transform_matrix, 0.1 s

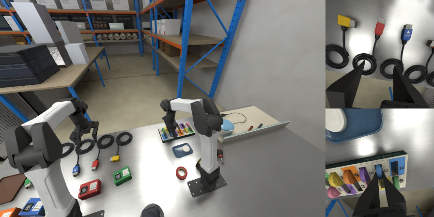R 392 -212 45, 14 0 -99, -3 100 0, 14. L 397 295 113, -3 0 -100, -3 100 0, 75. Camera -77 -23 658, 76 -21 -62, -27 -96 0
right matrix: -0.990 -0.032 0.140 0.392 -0.032 0.999 0.000 -0.212 -0.140 -0.005 -0.990 0.045; gripper: 0.014
left matrix: -0.999 -0.026 -0.030 0.397 -0.026 1.000 -0.003 0.295 0.030 -0.002 -1.000 0.113; gripper: 0.075

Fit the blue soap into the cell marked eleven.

right gripper: 0.034
